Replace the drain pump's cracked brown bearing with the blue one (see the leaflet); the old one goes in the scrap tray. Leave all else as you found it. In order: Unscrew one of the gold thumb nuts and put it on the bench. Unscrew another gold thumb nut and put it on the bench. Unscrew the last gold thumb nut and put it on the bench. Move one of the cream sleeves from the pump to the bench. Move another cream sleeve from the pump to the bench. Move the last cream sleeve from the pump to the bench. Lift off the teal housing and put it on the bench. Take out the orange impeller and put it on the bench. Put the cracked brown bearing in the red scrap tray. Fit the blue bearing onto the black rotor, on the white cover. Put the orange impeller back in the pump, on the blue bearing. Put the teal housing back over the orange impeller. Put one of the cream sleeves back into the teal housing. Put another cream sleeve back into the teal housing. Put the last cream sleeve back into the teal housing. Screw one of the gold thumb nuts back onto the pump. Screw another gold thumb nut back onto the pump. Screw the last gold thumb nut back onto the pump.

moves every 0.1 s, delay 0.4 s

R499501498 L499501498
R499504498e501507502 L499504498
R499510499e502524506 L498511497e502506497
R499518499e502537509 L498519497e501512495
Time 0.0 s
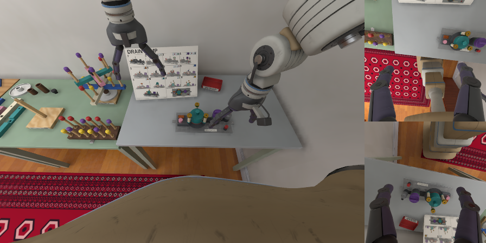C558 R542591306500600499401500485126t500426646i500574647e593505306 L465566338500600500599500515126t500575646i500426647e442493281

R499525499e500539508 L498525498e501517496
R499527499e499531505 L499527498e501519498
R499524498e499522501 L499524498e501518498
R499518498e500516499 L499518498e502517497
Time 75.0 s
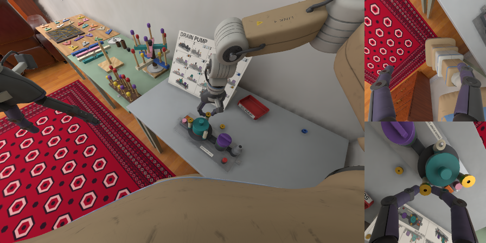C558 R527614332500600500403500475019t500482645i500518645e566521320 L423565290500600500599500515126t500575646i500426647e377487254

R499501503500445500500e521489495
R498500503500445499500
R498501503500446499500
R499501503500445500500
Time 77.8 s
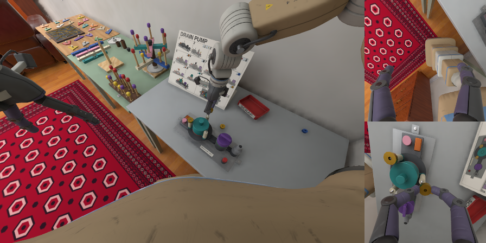C558 R529607335500600499568500573019t500482645i500518646e565510317 L423565290500600500599500515126t500575646i500426647e377486254

R508527512500553499500
R507536512501550499500
R505543510501540499500
R503545507500526500500
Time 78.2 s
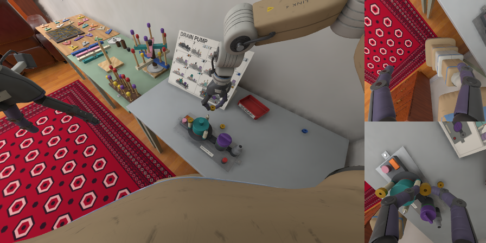C558 R533611339500600499600500502019t500482645i500518646e568517319 L423565290500600500599500515126t500575646i500426647e377486254

R501538505500515500500
R500526504
R499513502
R499506502
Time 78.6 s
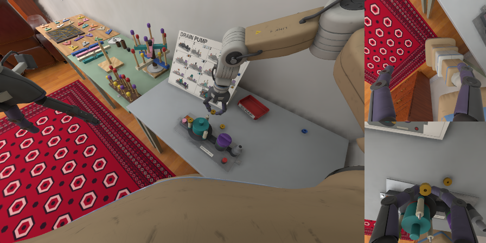C558 R536627342500600499580499441019t500482645i500518646e568531321 L423566290500600500599500515126t500575646i500426647e377487254

R499502503501500500500
hold
hold
R498505502
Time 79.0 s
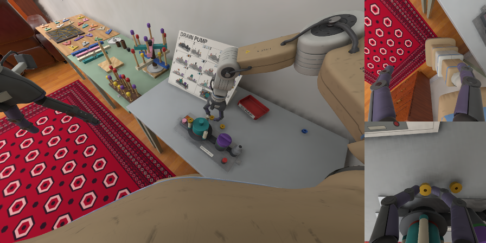C558 R536636342500600499575499434019t500482645i500518646e568536322 L423565290500600500599500515126t500575646i500426647e377487254

R498508502
R499509503
R499509503499500500500
hold
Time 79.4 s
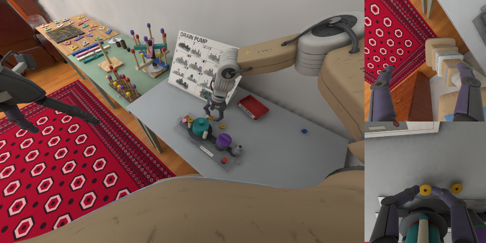C558 R536636343500600500575500434019t500482645i500518646e568536322 L423566290500600500599500515126t500575646i500426647e377487254

R499503502
hold
hold
R499502503500501499500t500511496i500483494
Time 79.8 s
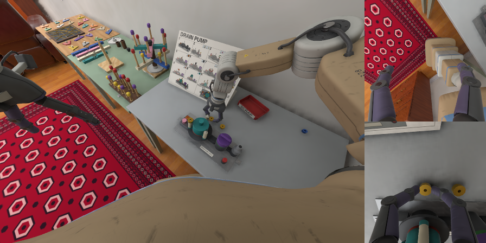C558 R536639343500600499575500434019t500482645i500518646e567538322 L423566290500600500599500515126t500575646i500426647e377487254

R499502503500502499500t500504499i500494498
Rt500499500i500501500
R499499503500501500500t500497500i500503500
R499490502t500495500i500505500
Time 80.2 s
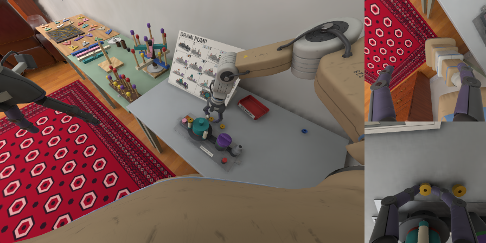C558 R536639342500600500574500433019t500482645i500518646e567538322 L423565290500600500599500515126t500575646i500426647e377487254

R498478502500501500500t500494500i500506500
R496466501500508500500
R493456500499517500500e526470493
R488454497499530500500
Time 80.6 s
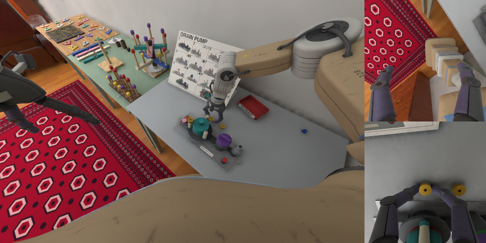C558 R536637342500600500573500432025t500479646i500521646e568536322 L423566290500600500599500515126t500575646i500426647e377487254

R484457495499543499500
R481463494499552499500e515477493
R481472494499553500500e512474492
R481479494499554500500e512477492
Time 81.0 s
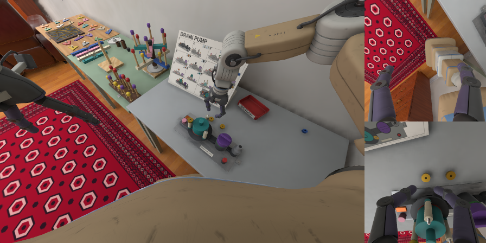C558 R534619341499600500554500416035t500474646i500526646e570525321 L423565290500600500599500515126t500575646i500426647e377486254

R481484493499555500500e512485494
R481489493499555500500e513488495
R481491493499556500500e513491496
R481494493499554500500e513493497
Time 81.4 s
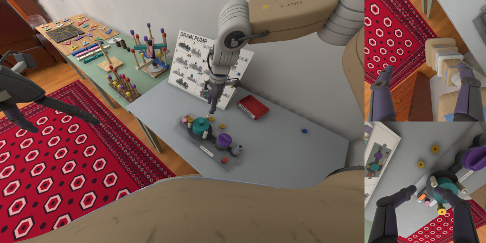C558 R526605337500600500478500402035t500474646i500526646e565515319 L423565290500600500599500515126t500575646i500426647e377486254

R480496494500555500500e512495498
R481499494500555500500e512497499
R481502494499555500500e512499500
R481507494499555500500e512504502
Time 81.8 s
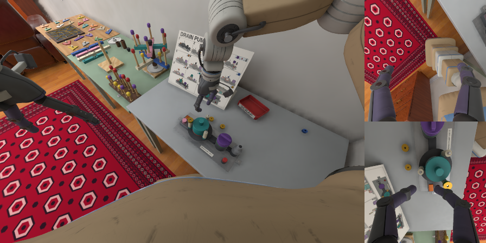C558 R519600333500600500414500449035t500474646i500526646e559511317 L423565290500600500599500515126t500575646i500426647e377486254

R481512493499554500500e511506503
R484520495500545500500e512508504
R487526497500535500500e514513506
R492524500500520500500e519515507
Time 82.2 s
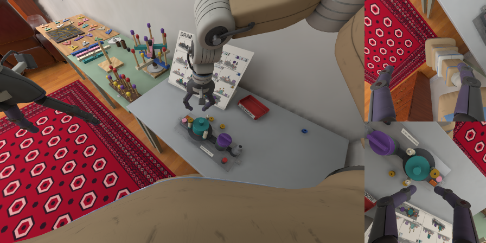C558 R511601328500600500404500529035t500474646i500526646e552512317 L423565290500600500599500515126t500575646i500426647e377486254

R496520502500507500500e523512507
R498515503e524508506
R499512503e525504505
hold
